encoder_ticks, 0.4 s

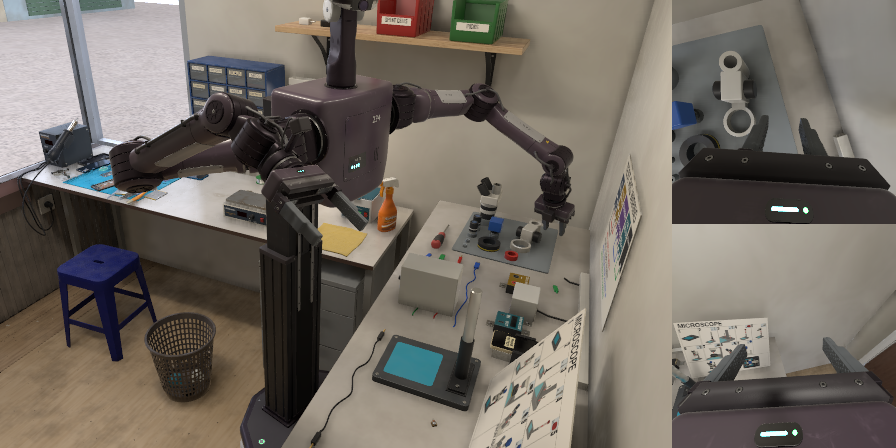R joints 102 128 -62 140 -57 3 -79, 400 -438 528, 90 -6 -42, 2 -98 20, 110. L joints 88 70 -118 67 -59 -15 -7, 457 647 120, 5 43 -90, 99 -12 -1, 44. Torso joints 829. Base. Camera 835 -1000 904, -55 70 -46, 78 63 3
3208,3509,1337,3643,1398,2078,1146,110,3047,2843,702,2815,1382,1877,1971,44,829,0,0,2048

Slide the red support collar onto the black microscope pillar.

3207,3509,1335,3642,1400,2076,1145,110,2990,2883,673,3059,1393,1611,2151,64,829,0,0,2048
